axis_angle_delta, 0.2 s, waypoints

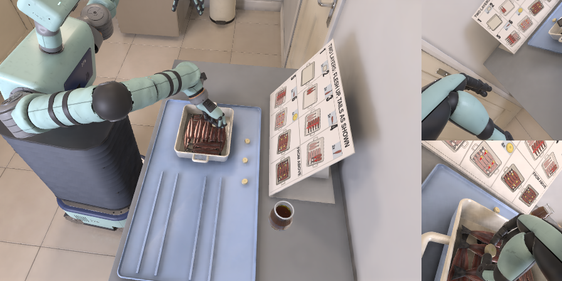R 605 -16 21, 2 -1 -100, 90 -43 3, 8, tips 14 24 90, 15 53 92, 5 36 57. L 434 323 225, 0 0 -100, -100 0 0, 81, tips 13 10 103, 18 -89 104, 3 -90 105. Base. Camera 725 -654 827, -12 58 -81, 98 20 0

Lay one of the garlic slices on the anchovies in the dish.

right position: -0.1 0.1 -0.4; rotation: 0.35 0.19 0.92 0.6; gripper: 0.7; thumb: 0.0 0.1 -0.1; middle: 0.0 0.0 0.0
left position: 0.0 0.0 0.0; rotation: 0.63 -0.78 0.02 0.1
base: 0.0 0.1 -0.1
